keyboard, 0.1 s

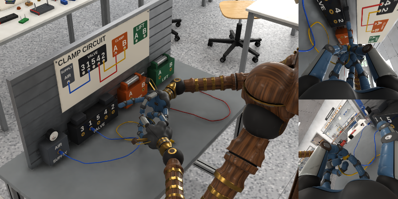R -33 1151 1385, -62 0 -78, 0 100 0, 8, tips 0 -14 162, 116 0 177, 0 13 161, -116 0 177. L -9 1153 1365, -37 8 93, -57 -81 -16, 18, tips 0 20 179, 20 0 179, 0 -18 179, -20 0 179. Base. Camera 1286, 0 61 79, 100 0 0

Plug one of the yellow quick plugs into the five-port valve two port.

R> x8 L> x10 thumb 0 -1 0 index -1 0 0 ring 1 0 0
